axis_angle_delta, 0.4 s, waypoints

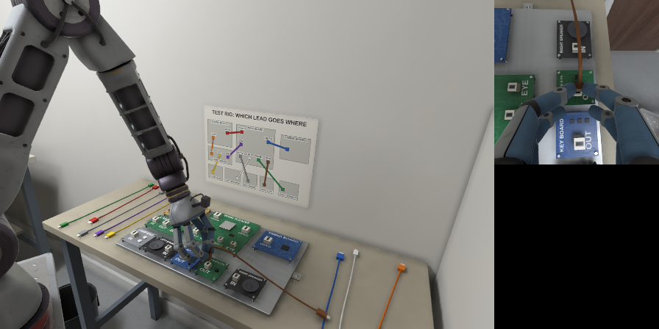R 714 -45 61, 15 -48 -86, -91 -40 7, 6, tips 19 -7 146, 18 15 147, -18 25 147, -18 -25 147. Base. Camera 435 -581 531, 57 74 -35, 80 -60 3

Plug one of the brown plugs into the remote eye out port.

position: -0.1 0.2 -0.7; rotation: 0.91 0.41 0.08 0.8; gripper: 0.0; thumb: 0.0 3.4 -2.5; index: 0.0 -5.1 -4.1; middle: 0.0 0.0 0.0; ring: 0.0 0.0 0.0
base: 0.0 0.0 0.0
